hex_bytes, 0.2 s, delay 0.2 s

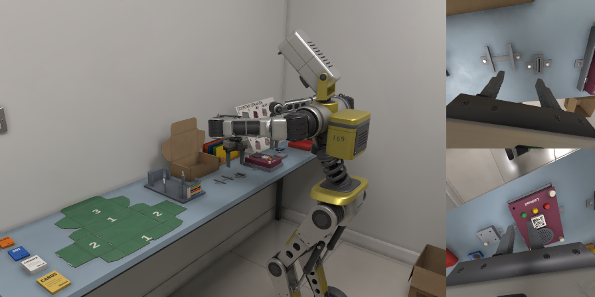R 275 620 1877, 0 100 0, -74 0 -67, 27. L 60 645 1687, 0 100 0, 86 0 51, 66. Base. Camera 727, 0 32 95, 100 0 0

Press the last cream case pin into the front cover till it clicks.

6656398127F5807A7DC14800800800800800800669800800800
